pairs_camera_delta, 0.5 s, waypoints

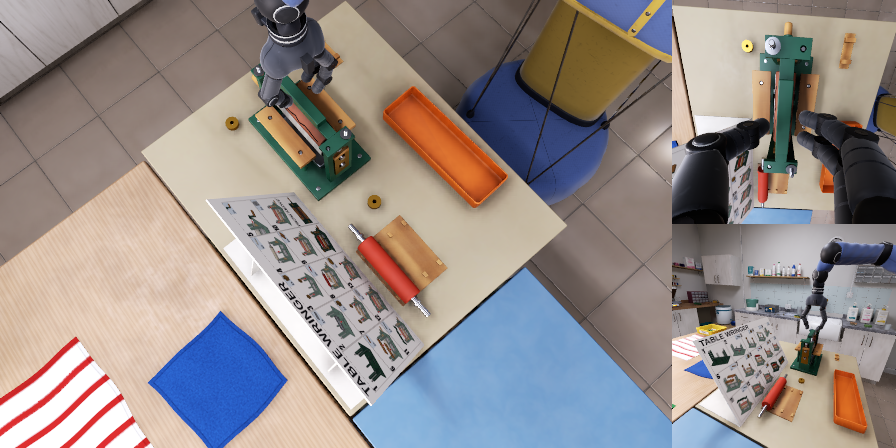R -67 -245 974, 2 25 97, 77 -62 14, 37, tips 0 -30 177, 15 29 179, -15 29 178. Base. Camera 1107, -3 -25 -97

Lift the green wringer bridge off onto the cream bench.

position x=+1 y=+10 z=+34 rotation rx=+0.0 ry=+0.4 rz=+0.0 grip=+1 thumb thumb_x=+0 thumb_y=+0 thumb_z=+0 index index_x=+0 index_y=+0 index_z=+0 middle middle_x=+0 middle_y=+0 middle_z=+0 | base forward=+0 left=+0 turn_left=+0.0
